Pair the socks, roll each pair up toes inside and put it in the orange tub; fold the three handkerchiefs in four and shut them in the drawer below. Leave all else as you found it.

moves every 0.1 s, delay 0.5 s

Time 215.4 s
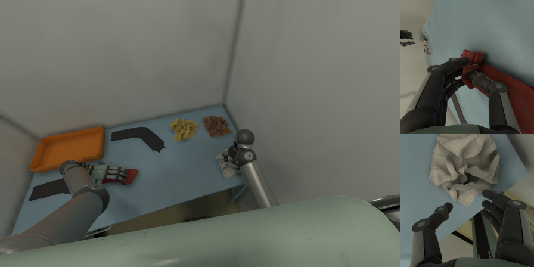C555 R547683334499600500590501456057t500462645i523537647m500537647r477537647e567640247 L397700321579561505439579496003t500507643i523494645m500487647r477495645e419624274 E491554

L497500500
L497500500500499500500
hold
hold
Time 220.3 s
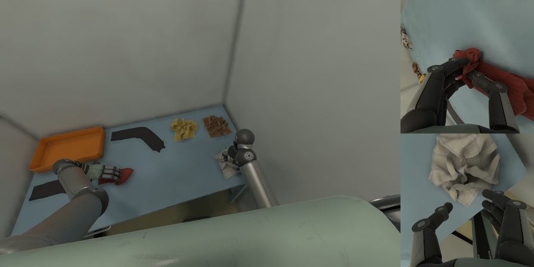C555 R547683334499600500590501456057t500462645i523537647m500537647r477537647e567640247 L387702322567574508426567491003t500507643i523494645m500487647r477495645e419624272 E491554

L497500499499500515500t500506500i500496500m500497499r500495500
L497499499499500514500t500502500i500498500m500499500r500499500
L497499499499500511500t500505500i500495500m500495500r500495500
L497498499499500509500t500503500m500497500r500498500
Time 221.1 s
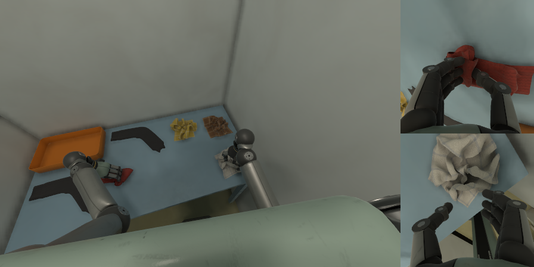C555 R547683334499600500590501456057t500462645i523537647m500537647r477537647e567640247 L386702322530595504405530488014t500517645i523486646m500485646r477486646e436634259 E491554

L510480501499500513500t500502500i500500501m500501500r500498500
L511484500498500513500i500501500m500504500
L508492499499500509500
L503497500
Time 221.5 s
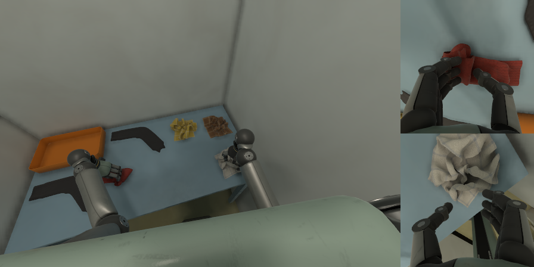C555 R547683334499600500590501456057t500462645i523537647m500537647r477537647e567640248 L384701322516599502402516488024t500521645i523480646m500479646r477482646e435636253 E491554

L501499500m500501500
hold
hold
hold
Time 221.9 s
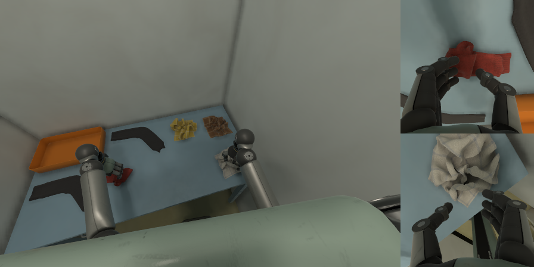C555 R546683334499600500590501456057t500462645i523537647m500537647r477537647e566640248 L387693323496600499401496488033t500526645i523476647m500474646r477476646e432638243 E491554

L504499500500502502500t500504500i500496500m500496500r500496500
L509500502500505504500t500506500i500493500m500493500r500494500
L512500503500508506500t500506500r500494500
L514501504501510508500
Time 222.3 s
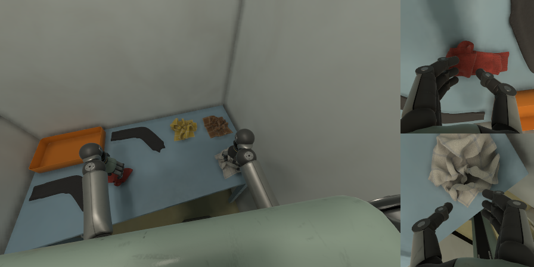C555 R547683334499600500590501456057t500462645i523537647m500537647r477537647e567640248 L388692323493600499401493488033t500526645i523476646m500476646r477476646e431638241 E491554

L516503504501511509500
L515504504501511510500
L513505503501511510500
L510507502501512509500t500499500i500501500m500501500r500501500
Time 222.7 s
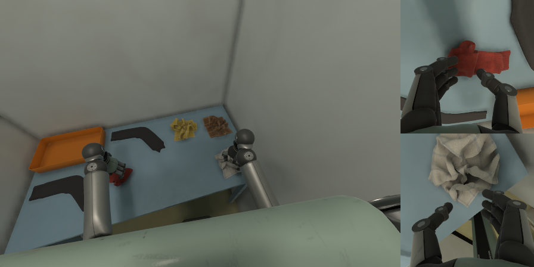C555 R547683334499600500590501456057t500462645i523537647m500537647r477537647e567640248 L390692323490600499401490491038t500528645i523473646m500473646r477473646e430638240 E491554

L507507501501512509500
L505508500501510509500
L503509500501506506500
L501509500501502503500
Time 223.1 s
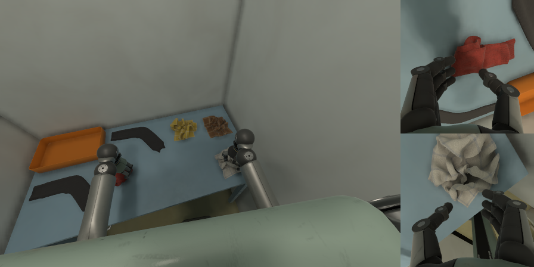C555 R546683334499600500590501456057t500462645i523537647m500537647r477537647e566640248 L396694325476597503403476507045t500532645i523469646m500469646r477469647e423637234 E491554

L501508499
L501506499
hold
hold
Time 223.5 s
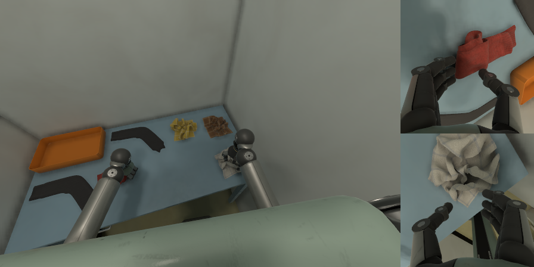C555 R547683334499600500590501456057t500462645i523537647m500537647r477537647e567640248 L399697326463593509410462522044t500532645i523470646m500470646r477470647e411634231 E491554

L500499499
L500499499500500501500
hold
hold
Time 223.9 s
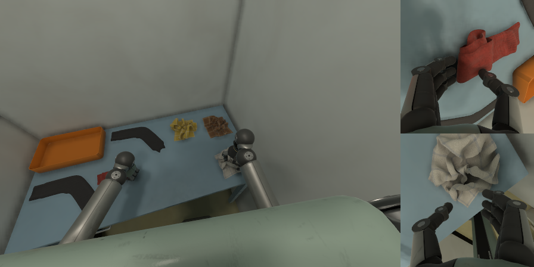C555 R547683334499600500590501456057t500462645i523537647m500537647r477537647e567640248 L399701326461591510412460524044t500531645i523470646m500470646r477470647e409633232 E491554

hold
hold
L501500499
hold
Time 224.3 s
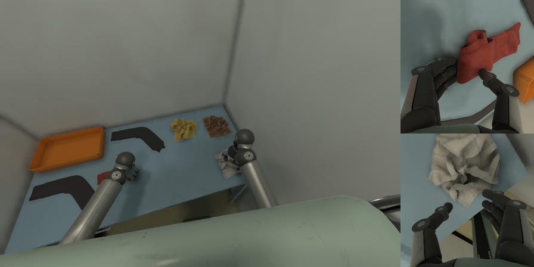C555 R547683334499600500590501456057t500462645i523537647m500537647r477537647e567640248 L399701326460591510412459524044t500531645i523470646m500470646r477470647e409633232 E491554

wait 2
L500501499t500498500i500503500m500503500r500503500
L500502500501500499500t500496499i500501500m500501500r500501500
L500502500t500498500r500501500
L500502499t500496500i500503500m500503500r500503500
L500501499500500502500t500495500i500504500m500504500r500504500
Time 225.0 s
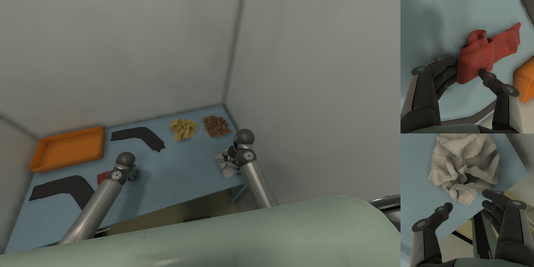C555 R547683334499600500590501456057t500462645i523537647m500537647r477537647e567640248 L399702326460591510412459524044t500531645i523470646m500470646r477470647e409633232 E491554

L500501500501500503500r500504500
L499500500501500504500t500495500i500504500m500504500r500504500
L500500499501500505500t500495500i500504501m500504501r500504501
L500500499502500506500t500495500r500504501
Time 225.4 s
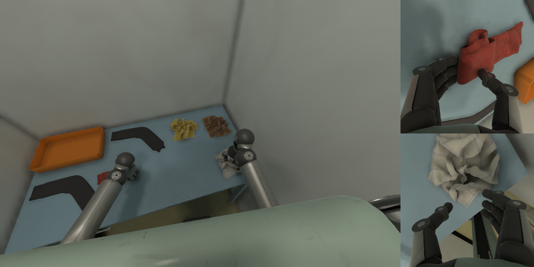C555 R546683334499600500590501456057t500462645i523537647m500537647r477537647e566640248 L399702327461592511411460523040t500529645i523472646m500472646r477472646e409633232 E491554

L501500499502500506500t500495500i500504500m500504500r500504500
L501500500502500507500t500495500i500505500m500505500r500505500
L501500500502500509500t500495500i500505500m500505500r500505500
L502501499503500511500t500495500i500505500m500504500r500505500
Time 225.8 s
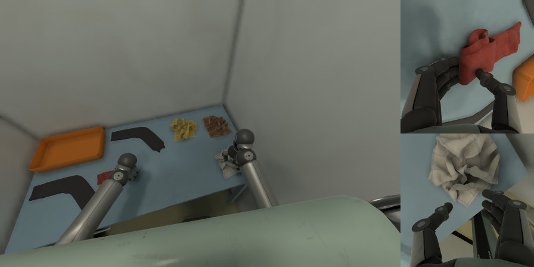C555 R547684334499600500590501456057t500462645i523537647m500537647r477537647e567640248 L399703326457590511413456523030t500524645i523477646m500476646r477477646e406632233 E491554

L503501499504500513500t500495500i500505500m500505500r500505500
L501501499503500510500t500495500i500505500m500504500r500505500
L500500499501500505500t500495500i500505500m500504500r500505500
Lt500495500i500505500m500504500r500505500
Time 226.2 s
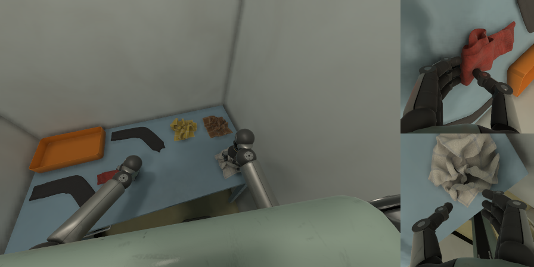C555 R546683334499600500590501456057t500462645i523537647m500537647r477537647e566640248 L399703327450585514418448522021t500519645i523481646m500481646r477481647e400628237 E491554

L501500498t500495500i500505500m500504500r500505500
Lt500495500i500505500m500505500r500505500
L501500499t500494500i500505500m500505500r500506500
Lt500493500i500506500m500506500r500506500
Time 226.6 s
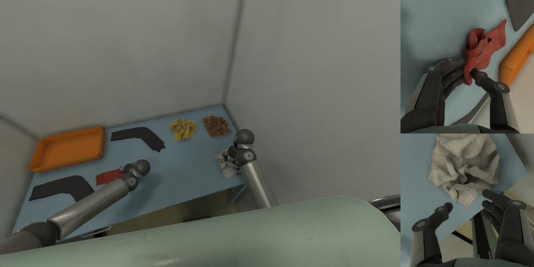C555 R547684334499600500590501456057t500462645i523537647m500537647r477537647e567640247 L399703327435574518428433519009t500514645i523487647m500487646r477488647e393621248 E491554

Lt500498499i500506500m500503499r500506500
Lt500495498i500504499m500504498r500502499
Lt500490496i500504498m500507497r500503498
L500500499t500485494i500505497m500509497r500504497
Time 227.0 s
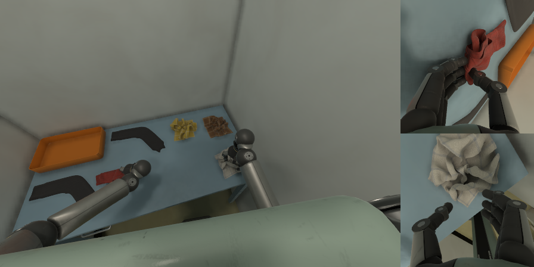C555 R547683334499600500590501456057t500462645i523537647m500537647r477537647e567640248 L399703326435574518429433519005t500511646i523492647m500489647r477493647e393621249 E491554

Lt500483492i500506497m500511496r500506497
Lr500505498
Lt500484493
hold
hold
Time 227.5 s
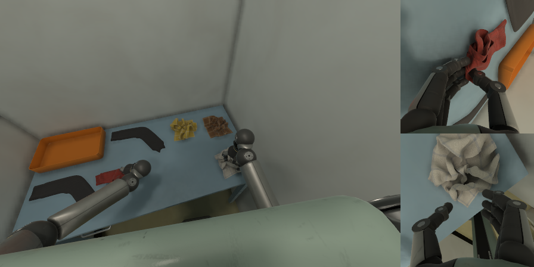C555 R547683334499600500590501456057t500462645i523537647m500537647r477537647e567640248 L399703326435574517428433519004t500511647i523497647m500489648r477498647e393621249 E491554

L500498500499500497500
L499497500498499493500
L498495499498499490500
L497493499498498488500
L496492499497498486500
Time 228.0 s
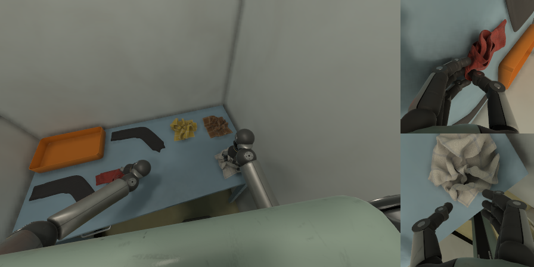C555 R547683334499600500590501456057t500462645i523537647m500537647r477537647e567640248 L399703326435574518428433519003t500510646i523498646m500488648r477502644e393621249 E491554

L495493499496498485500
L493493499496497485500
L492492499497496485500
L492492499498496485500
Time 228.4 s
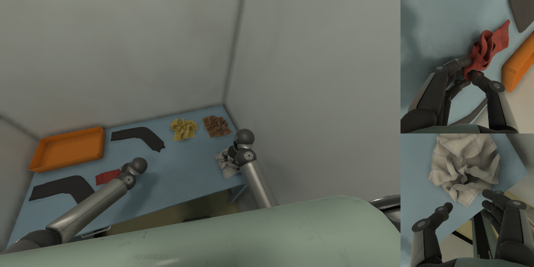C555 R547683334499600500590501456057t500462645i523537647m500537647r477537647e567640247 L399702326442580515422440520004t500509646i523498646m500487648r477503644e395624242 E491554

L493493498498496485500
L493494499497495485500
L493494499497495485500
L494495499498496484500
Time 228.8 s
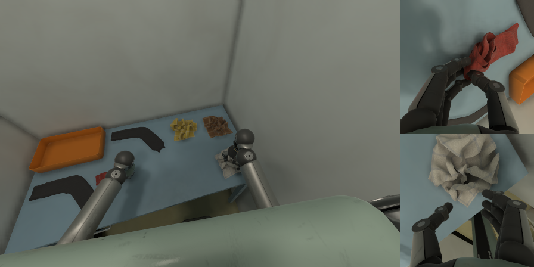C555 R547683334499600500590501456057t500462645i523537647m500537647r477537647e567640248 L397700327462592508410461520003t500508646i523498646m500487649r477503644e410633232 E491554

L494495498498496485500
L494496498498496485500
L493496498499495485500
L494496498499495485500
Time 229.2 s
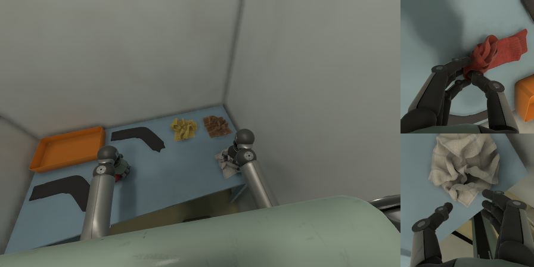C555 R546683334499600500590501456057t500462645i523537647m500537647r477537647e566640248 L394697326485599503402484515003t500507646i523498646m500486649r477503644e429638237 E491554

L494497498499495485500
L493497498500495484500
L492497498500495484500
L492498498499495485500
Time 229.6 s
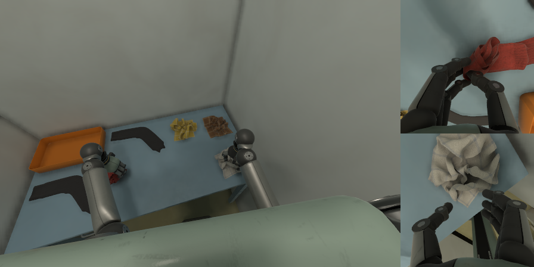C555 R546683334499600500590501456057t500462645i523537647m500537647r477537647e566640248 L392696326509600500401509509003t500507646i523498646m500486649r477503644e438637251 E491554

L492499497499495485500
L492499497500495485500
L491500498501495485500
L491500498502495485500
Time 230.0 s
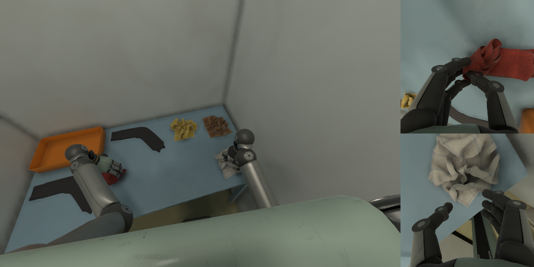C555 R547683334499600500590501456057t500462645i523537647m500537647r477537647e567640247 L390695325533594501406533502003t500507645i523498646m500486649r477503644e437633263 E491554

L490500498502495485500
L491500498502495486500
L492500498502496488500
L494499498501497491500
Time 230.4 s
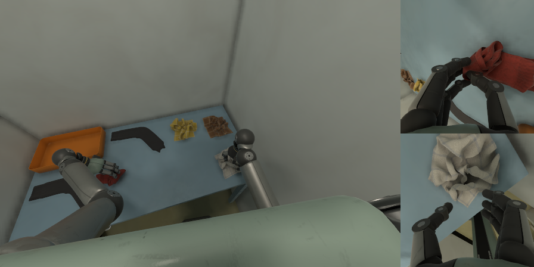C555 R547683334499600500590501456057t500462645i523537647m500537647r477537647e567640247 L387694324554584503416554495003t500506645i523498646m500486649r477503644e428627271 E491554

L497499498500498494500
hold
L501499499
L501499499
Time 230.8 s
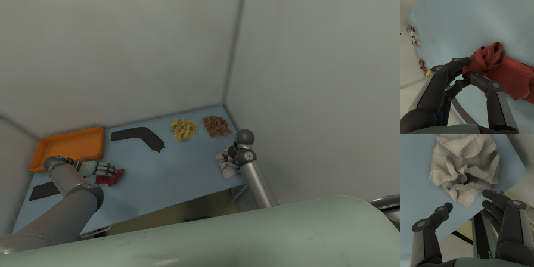C555 R547683334499600500590501456057t500462645i523537647m500537647r477537647e567640247 L383695324571569510431572491003t500506645i523498646m500485649r477503644e413621274 E491554

hold
L501499499501500500500
L499499498501499500500
L496499498
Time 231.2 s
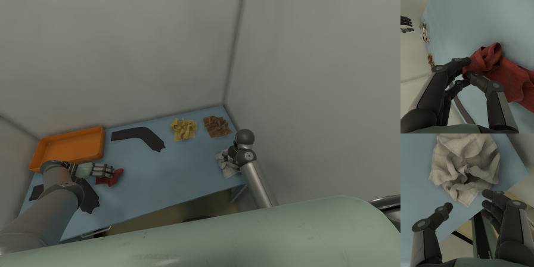C555 R547683334499600500590501456057t500462645i523537647m500537647r477537647e567640247 L381695324578561513440579489003t500506645i523498646m500485649r477503644e404616273 E491554

L494500497500498500500
L492500497500498500500
L491501497500497500500
L491501497500497501500
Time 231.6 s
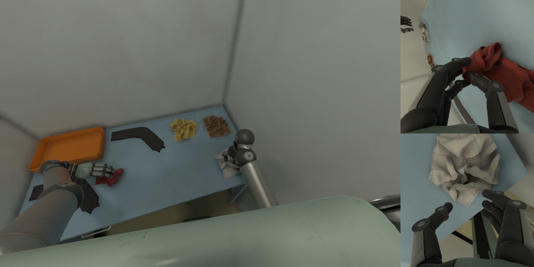C555 R547683334499600500590501456057t500462645i523537647m500537647r477537647e567640247 L381695324578561513439579490003t500506645i523498646m500485649r477503644e403616273 E491554

L491502497500497502500
L491502497500498503500
L491503496499498504500
L492504496499498505500
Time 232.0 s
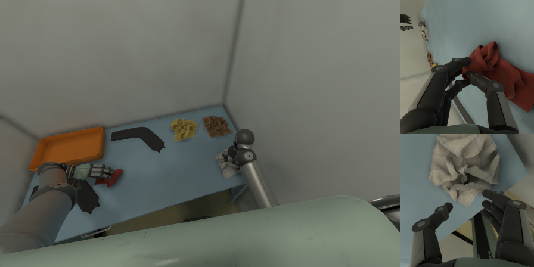C555 R547683334499600500590501456057t500462645i523537647m500537647r477537647e567640247 L378695323578561515440579488003t500506645i523498646m500485649r477503644e399614272 E491554

L492504496499498505500
L492504497499498506500
L492504497498498506500
L495504498498499506500
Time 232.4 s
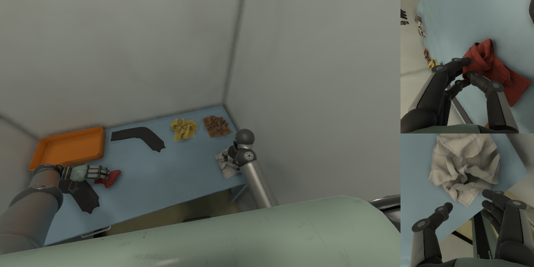C555 R547683334499600500590501456057t500462645i523537647m500537647r477537647e567640247 L374697322576562518439578486003t500506645i523498646m500485649r477503644e393610270 E491554

L496502498499500505500
L499501498499500503500
L500500498500499502500
hold
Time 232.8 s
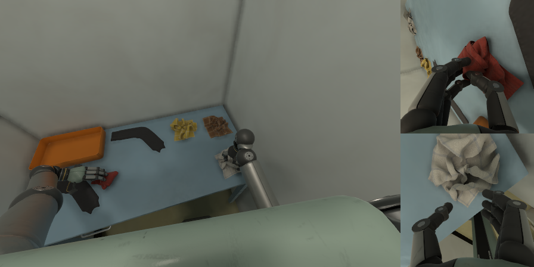C555 R547683334499600500590501456057t500462645i523537647m500537647r477537647e567640247 L369699321571568519434573483003t500506645i523498646m500485649r477503644e394612269 E491554

hold
hold
hold
hold
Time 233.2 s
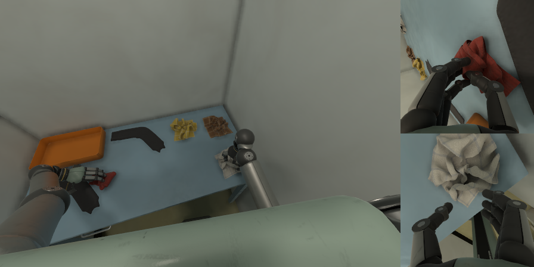C555 R547683334499600500590501456057t500462645i523537647m500537647r477537647e567640247 L366701321565574518429567480003t500506645i523497646m500485649r477503644e396614270 E491554

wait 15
L503499499497503506500t500490495i500504498m500514495r500499500
L505498500495504513500t500495497i500501499m500512496r500496501
L506498500495503516500t500503499i500495500m500507497r500490502
L503498499496501516500t500502500i500498500m500509497r500492502
L500499499497501516500t500505500i500494500m500506497r500489502
L499500498497501516500t500502500i500496501m500507497
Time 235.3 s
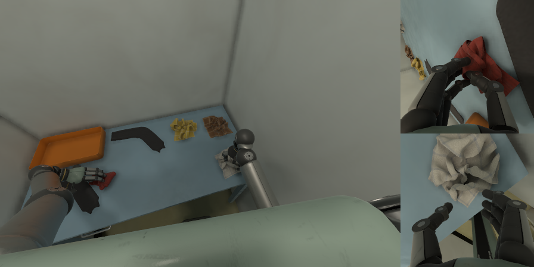C555 R547683334499600500590501456057t500462645i523537647m500537647r477537647e567640248 L366701320564574519429567480003t500506645i523497646m500485649r477503644e398615270 E491554

L498500498496500515500t500505499i500493500m500504497r500493501
L498500498496500513500t500503499i500496500m500505497r500498500
L497500498497500511500t500506499i500493500m500501497r500497500
L498499499498500510500m500501498r500499500
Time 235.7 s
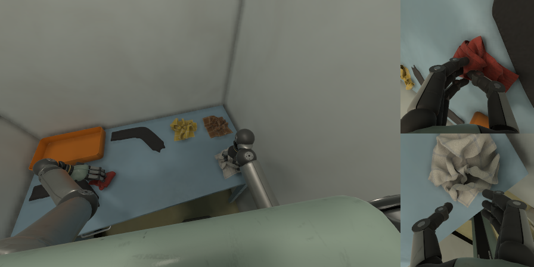C555 R547684334499600500590501456057t500462645i523537647m500537647r477537647e567640247 L366701320547587511415549479004t500509645i523494646m500487649r477497646e413624269 E491554

L499496499499500509500t500507500i500492500m500496499r500495500
L500493499499500508500t500507500i500490500m500492500r500492500
L504487500498500508500t500508501i500486500m500488500r500490500
L510481501497500510500t500501500i500492500m500493500r500496500
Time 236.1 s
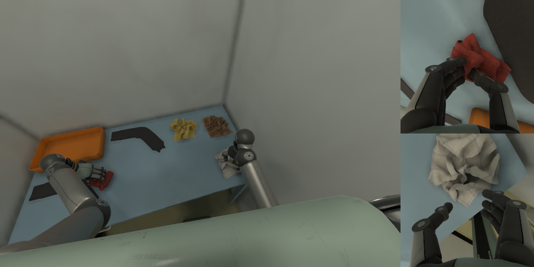C555 R547683334499600500590501456057t500462645i523537647m500537647r477537647e567640248 L365701320527596506407528477006t500513645i523489646m500489647r477489647e421630264 E491554

L515481503497500513500t500503500i500497500m500493501r500496500
L518484503497500514500t500504500m500495501r500495500
L513491502498500509500m500497501
hold
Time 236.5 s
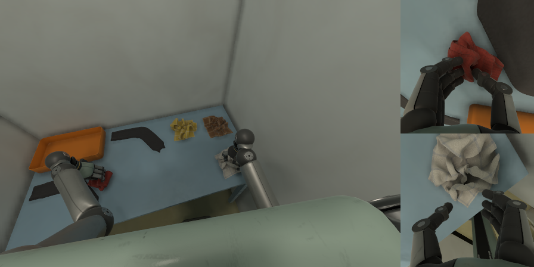C555 R547683334499600500590501456057t500462645i523537647m500537647r477537647e567640248 L364699320514599503404514477016t500519644i523482646m500486645r477485647e423632258 E491554

Lt500502500
hold
hold
hold
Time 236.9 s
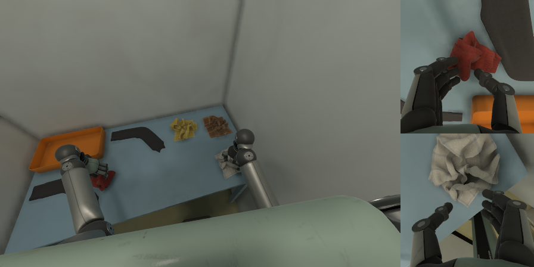C555 R547683334499600500590501456057t500462645i523537647m500537647r477537647e567640248 L369692321496600499403495476029t500523645i523474646m500476646r477479647e425636249 E491554

hold
hold
hold
hold
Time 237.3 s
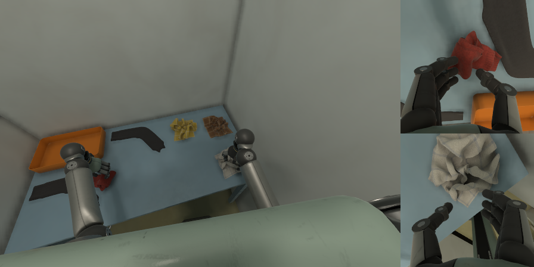C555 R547683334499600500590501456057t500462645i523537647m500537647r477537647e567640248 L370691322493600498403493476033t500526645i523474646m500475646r477475647e425636247 E491554

L503499498500502502500t500504500i500497500m500496500r500496500
L506499498500505504500t500507500i500494500m500493500r500493500
L508500498500507507500t500507500i500494500r500493500
L510501497500509509500
L510503497499511510500m500498500
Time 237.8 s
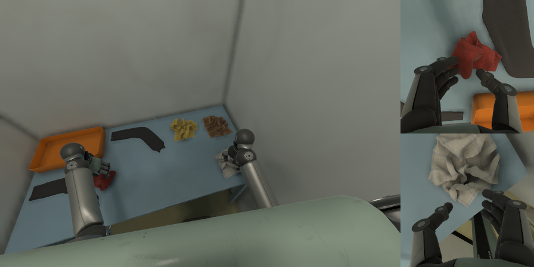C555 R547683334499600500590501456057t500462645i523537647m500537647r477537647e567640248 L370691322493600498403493476034t500527645i523474646m500475646r477475647e425636247 E491554

L510504498499511511500
L508506498500512511500
L507507498500512510500t500499500r500501500
L506508498500511510500
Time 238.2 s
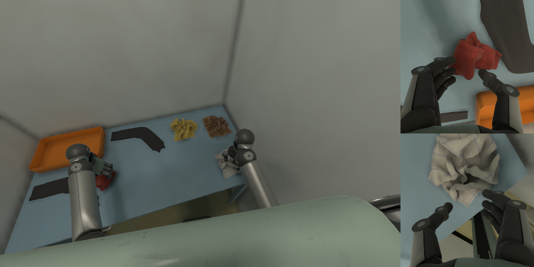C555 R547683334499600500590501456057t500462645i523537647m500537647r477537647e567640247 L372691321487599499402487483044t500531645i523470646m500470646r477470647e424637243 E491554

L504508499500510510500
L502510499500506507500
L501510499500502503500
L501508499501501501500
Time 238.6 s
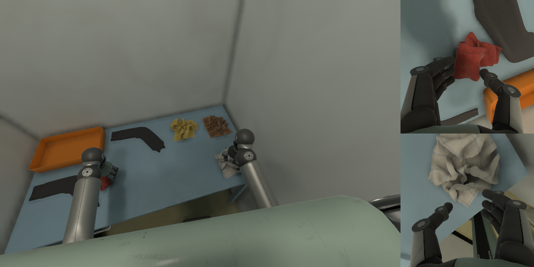C555 R547683334499600500590501456057t500462645i523537647m500537647r477537647e567640248 L376694320469595502405469502048t500534645i523468646m500468646r477468647e417636233 E491554

L501505499501500501500
L501503499
hold
hold
